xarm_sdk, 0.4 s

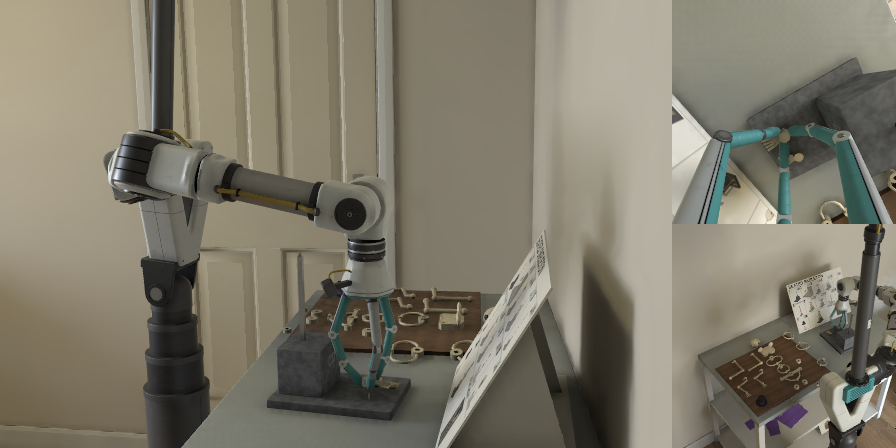R 614 -469 48, -2 3 -100, -48 87 4, 13, tips 0 -12 199, 12 7 199, -11 7 199. Camera 897 -1583 485, -28 95 -16, 96 28 -3
arm.set_servo_cartesian([613.8, -468.9, 47.8, 177.8, 0.1, -151.0])
arm.set_gripper_position(64)
arm.move_thumb(0.0, -12.4, 198.7)
arm.move_index(12.2, 6.5, 198.8)
arm.move_middle(-10.8, 6.7, 198.8)

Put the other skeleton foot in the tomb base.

arm.set_servo_cartesian([615.0, -469.0, 33.1, 177.2, -0.1, -150.4])
arm.set_gripper_position(2)
arm.move_thumb(0.0, -5.9, 196.6)
arm.move_index(2.2, 1.2, 194.9)
arm.move_middle(-1.4, 1.2, 194.9)
